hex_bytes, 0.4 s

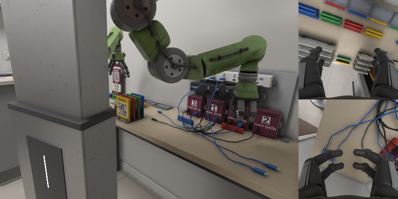R 345 242 627, 2 100 1, 21 -1 98, 22, tips 18 -19 130, 18 19 131, -18 19 130, -18 -19 131. L -207 159 1203, 0 100 2, 89 1 -46, 126, tips 18 74 147, 18 -74 147, -18 -74 147, -18 74 147. Base. Camera 367, 1 26 97, 100 -2 0

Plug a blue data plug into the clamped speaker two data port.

74842BACE82A7F8CA1D39800800800800800800800800800800800800800800800800800800000800800800800800800800800800800800800800800800
